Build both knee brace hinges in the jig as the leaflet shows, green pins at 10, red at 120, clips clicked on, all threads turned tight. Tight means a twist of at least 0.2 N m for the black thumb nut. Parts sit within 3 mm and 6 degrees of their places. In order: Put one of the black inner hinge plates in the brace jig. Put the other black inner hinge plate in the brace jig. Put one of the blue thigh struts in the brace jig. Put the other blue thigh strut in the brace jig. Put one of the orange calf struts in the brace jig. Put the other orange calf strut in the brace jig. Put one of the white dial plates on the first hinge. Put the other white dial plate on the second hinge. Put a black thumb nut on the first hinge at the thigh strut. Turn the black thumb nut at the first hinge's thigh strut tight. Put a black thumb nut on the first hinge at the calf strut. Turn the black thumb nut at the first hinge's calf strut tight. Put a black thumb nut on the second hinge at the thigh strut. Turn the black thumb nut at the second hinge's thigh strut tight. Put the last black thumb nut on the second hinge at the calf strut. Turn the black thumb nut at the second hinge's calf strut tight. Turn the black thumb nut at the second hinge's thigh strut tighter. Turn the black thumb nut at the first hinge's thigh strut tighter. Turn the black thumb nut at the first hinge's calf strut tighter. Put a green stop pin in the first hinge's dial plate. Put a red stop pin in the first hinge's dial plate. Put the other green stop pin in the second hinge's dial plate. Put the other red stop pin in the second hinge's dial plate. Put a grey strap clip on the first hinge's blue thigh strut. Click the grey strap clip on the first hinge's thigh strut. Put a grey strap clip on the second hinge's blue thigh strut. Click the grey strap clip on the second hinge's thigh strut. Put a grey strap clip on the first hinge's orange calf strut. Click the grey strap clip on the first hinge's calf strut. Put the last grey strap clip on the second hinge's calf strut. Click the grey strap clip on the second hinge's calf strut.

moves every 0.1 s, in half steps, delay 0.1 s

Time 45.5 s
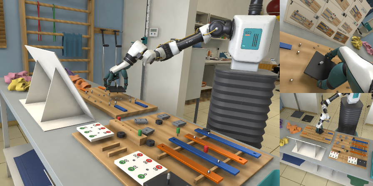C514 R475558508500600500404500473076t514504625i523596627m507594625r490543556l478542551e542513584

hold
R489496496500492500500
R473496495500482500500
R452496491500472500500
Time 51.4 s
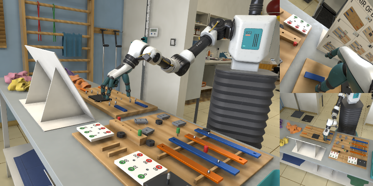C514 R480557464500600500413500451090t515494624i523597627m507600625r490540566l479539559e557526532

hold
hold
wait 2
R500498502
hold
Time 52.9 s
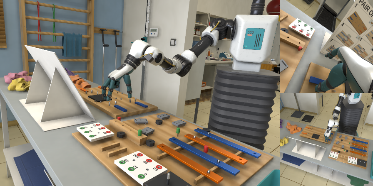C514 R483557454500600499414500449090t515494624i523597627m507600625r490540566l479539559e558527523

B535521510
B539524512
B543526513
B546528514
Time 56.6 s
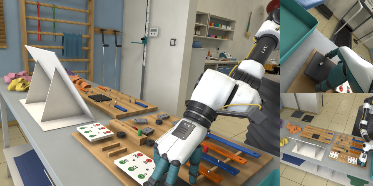C514 R524571340500600501423500436088t515495624i523597627m507599625r490540566l479539559e589530421

Rt500505500m500495500
Rt500506500m500495500
Rt500501500m500495500
Rt500505501i501506499m500498500
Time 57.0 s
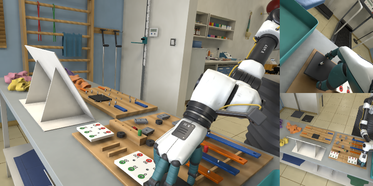C514 R524571340500600501423500436078t515501624i523596627m507593625r490540566l479539559e589530421

Rt500512501i500503500m500495500r500500498l500500498
Rt501520500i500498500m500492499r500500497
Ri500495501m500490499r500500497l501500497
Rt500516500m500488500r500500497
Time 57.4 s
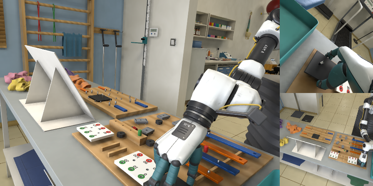C514 R524571340500600501423500436076t515504625i523597627m507594625r490540564l479539558e589530421

Rm500487499r500500497l501501498
Rr500500497l500500498
R502490502m500488499r500500497l500500498
R502482502
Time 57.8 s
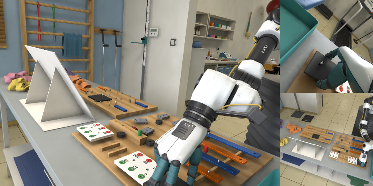C514 R524571340500600501423500436076t515504625i523596627m507593625r490540560l479540555e589530421

R502460502r500501497l500501498
R502442502
R502428502
R502432502r500501499l500501499
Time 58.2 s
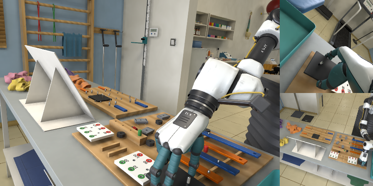C514 R524563340500600501423500436076t515503625i523595627m507593625r490541557l479540552e588529421

R502452502
hold
Rr499501499l500501499
hold
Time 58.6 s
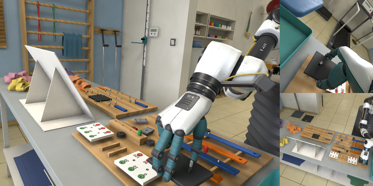C514 R524556340500600501423500436076t515504625i523595627m507593625r490542556l478542551e587527420

hold
B498499497
B493496487
B485491472
B477487457
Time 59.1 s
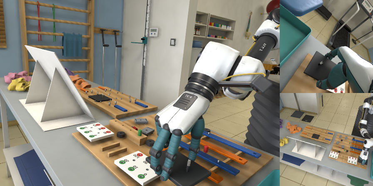C514 R522557343500600501422501437076t515504625i523595627m507593625r490542556l478542551e586527423

B470484444
B465481434
B462479428
Rt499517500r500501500 B459479424
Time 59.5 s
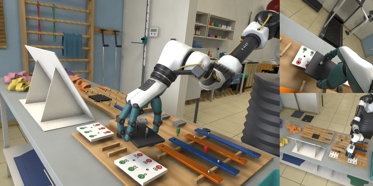C514 R500556388500600501412500452076t515504625i523595627m507593625r490542556l478542551e576527460

B459479423
B461480427
B465481433
B470484443
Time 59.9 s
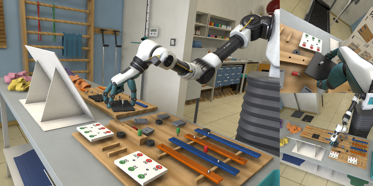C514 R486556440500600500405500469076t514504625i523595627m507593625r490543556l478542551e574527491

B477487456
B484491470
B493496486
hold
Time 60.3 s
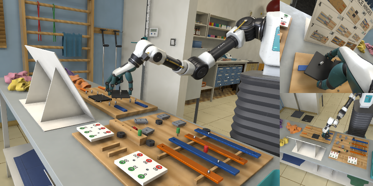C514 R482556477500600500402500482076t514504625i523595627m507593625r490543556l478542551e576527515

hold
hold
hold
Rt501517500i500501500
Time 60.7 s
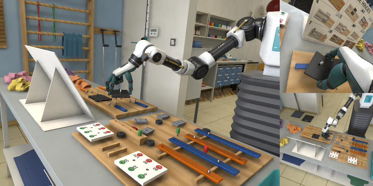C514 R482557478500600501401501483076t514504625i523595627m507593625r490543556l478542551e576527516

hold
hold
Ri500498500
hold
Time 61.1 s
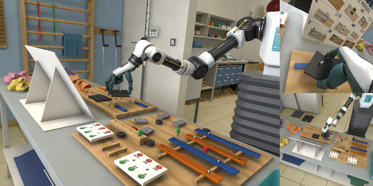C514 R482556478500600501401500483076t515504625i523597627m507594625r490543556l478542551e576527517

hold
R500494524500492500500
R498494553500484500500
R493496587500472500500
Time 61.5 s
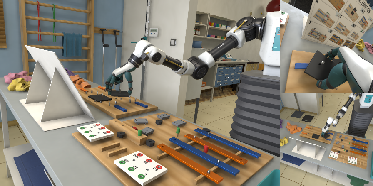C514 R482556479500600501402501481076t515504625i523596627m507594625r490543556l478542551e576527518

R491496607498464500500
R491494619498460500500
R492492621498460500500
R491492618500460500500
